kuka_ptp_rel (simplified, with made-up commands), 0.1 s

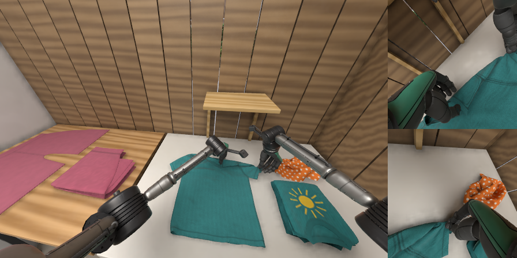R joints 66 28 -60 60 43 -87 81, 619 -241 831, -20 28 -94, 53 -78 -34, 0, tips 16 51 122, 23 48 125, 7 54 127, -13 46 122, -27 49 109. L joints 53 1 -49 67 12 -62 33, 633 -52 846, 11 -2 -99, -96 25 -11, 28, tips 14 -25 124, 21 -69 126, 4 -67 125, -13 -68 122, -28 -70 110. Torso joints 267. Base. Camera 136 14 1342, 83 13 -54, 15 -99 -2

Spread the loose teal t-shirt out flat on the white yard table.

L: PTP_REL {A1 0.35, A2 -0.64, A3 0.00, A4 -1.66, A5 0.39, A6 -0.19, A7 -0.34}
L: GRIP(26.7)
L: SET_thumb({thumb_x 0.7, thumb_y -0.7, thumb_z 1.0})
L: SET_index({index_x -0.5, index_y 1.3, index_z 0.2})
